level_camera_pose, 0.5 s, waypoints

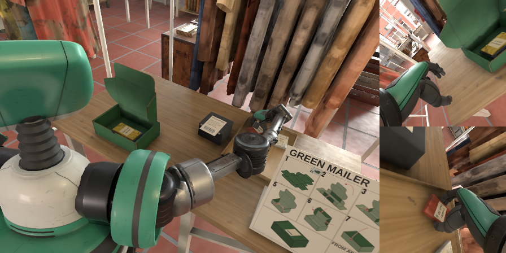R 387 692 793, 24 96 14, -40 -4 92, 56, tips 14 11 124, 24 83 126, 6 81 126, -10 40 66, -21 39 59. L -489 574 797, 8 99 11, -64 14 -76, 59, tips 14 -9 124, 24 -84 125, 6 -84 125, -9 -40 66, -22 -39 60. Base. Camera 714, 5 66 75, 100 -7 0
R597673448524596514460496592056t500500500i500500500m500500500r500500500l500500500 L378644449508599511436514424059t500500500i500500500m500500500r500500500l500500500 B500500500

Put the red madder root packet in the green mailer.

R597673448524596514460497592039t502514499i500491499m500493499r500500495l501501496 L378644449508599511436514424060i500501500
